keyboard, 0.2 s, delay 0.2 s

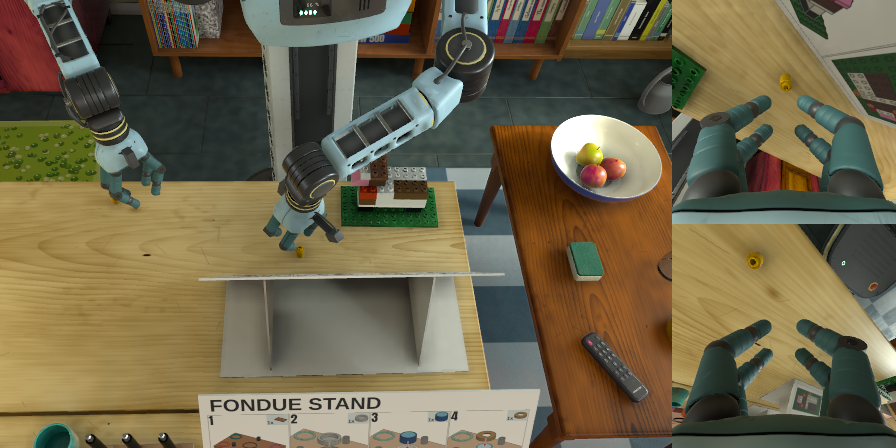R -332 924 692, 14 98 -14, 74 -1 67, 25, tips 19 -21 131, 19 21 131, -19 21 131, -19 -21 131. L -45 941 620, -15 98 15, -68 1 -73, 26, tips 19 21 131, 19 -21 131, -19 -21 131, -19 21 131. Base. Camera 1001, 3 83 56, 100 -4 0

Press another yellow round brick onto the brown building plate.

R> a9 f6 w2 L> f2 s1
